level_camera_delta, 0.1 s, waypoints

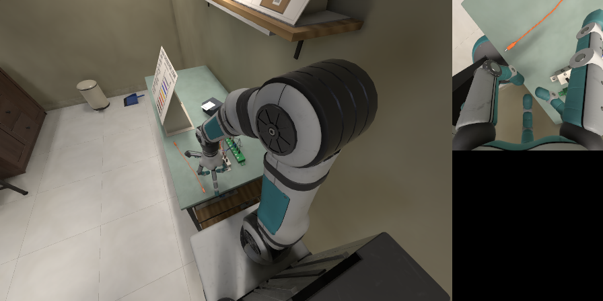R -60 655 403, 0 100 1, 87 -1 49, 29, tips 0 -23 132, 110 -36 131, 13 17 132, -13 18 132, -113 -37 129. Base. Head -25 51. Camera 780, 0 78 63, 100 0 0

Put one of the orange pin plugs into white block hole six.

R458549445498498500497t500502500i502499498m499500500r500500501l501500500 B500499500 E501500
